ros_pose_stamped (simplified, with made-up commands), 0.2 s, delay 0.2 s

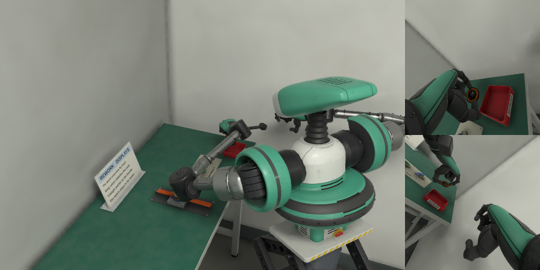R 481 -226 146, 47 0 -88, 77 49 41, 33, tips 15 14 109, 15 80 110, 6 43 74, -10 40 66, -21 39 60. L 576 -9 96, 36 -8 -93, -91 20 -37, 21, tips 16 -22 107, 17 -70 108, 6 -45 63, -10 -43 56, -22 -42 50. Base. Camera -651 780 1048, 74 -39 -54, -46 -89 1
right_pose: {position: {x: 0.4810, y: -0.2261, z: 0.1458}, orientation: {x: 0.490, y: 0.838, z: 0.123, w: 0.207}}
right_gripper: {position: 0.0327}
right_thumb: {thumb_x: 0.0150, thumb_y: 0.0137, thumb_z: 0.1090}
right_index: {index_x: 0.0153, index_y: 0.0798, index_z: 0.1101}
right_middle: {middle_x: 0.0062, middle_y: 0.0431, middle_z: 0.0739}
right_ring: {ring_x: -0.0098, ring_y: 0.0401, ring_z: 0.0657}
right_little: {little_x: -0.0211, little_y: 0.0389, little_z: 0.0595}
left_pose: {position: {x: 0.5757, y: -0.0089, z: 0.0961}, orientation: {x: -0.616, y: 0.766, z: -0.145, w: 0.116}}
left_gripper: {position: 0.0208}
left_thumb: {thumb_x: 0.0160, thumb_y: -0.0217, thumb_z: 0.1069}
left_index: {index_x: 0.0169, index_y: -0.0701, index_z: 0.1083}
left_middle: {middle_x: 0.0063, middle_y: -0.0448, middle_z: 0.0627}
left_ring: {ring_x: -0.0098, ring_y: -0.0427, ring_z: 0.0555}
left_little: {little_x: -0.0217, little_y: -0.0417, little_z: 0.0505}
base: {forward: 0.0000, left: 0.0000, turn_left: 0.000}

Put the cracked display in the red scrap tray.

right_pose: {position: {x: 0.4813, y: -0.2260, z: 0.1457}, orientation: {x: 0.490, y: 0.838, z: 0.122, w: 0.207}}
right_gripper: {position: 0.0329}
right_thumb: {thumb_x: 0.0146, thumb_y: 0.0135, thumb_z: 0.1089}
right_index: {index_x: 0.0152, index_y: 0.0796, index_z: 0.1101}
right_middle: {middle_x: 0.0062, middle_y: 0.0433, middle_z: 0.0736}
right_little: {little_x: -0.0208, little_y: 0.0388, little_z: 0.0596}
left_pose: {position: {x: 0.5758, y: -0.0086, z: 0.0961}, orientation: {x: -0.616, y: 0.766, z: -0.146, w: 0.116}}
left_gripper: {position: 0.0057}
left_thumb: {thumb_x: 0.0154, thumb_y: -0.0255, thumb_z: 0.1050}
left_index: {index_x: 0.0179, index_y: -0.0635, index_z: 0.1058}
left_middle: {middle_x: 0.0063, middle_y: -0.0448, middle_z: 0.0626}
left_ring: {ring_x: -0.0100, ring_y: -0.0424, ring_z: 0.0556}
left_little: {little_x: -0.0214, little_y: -0.0417, little_z: 0.0505}
base: {forward: 0.0000, left: 0.0000, turn_left: -0.050}
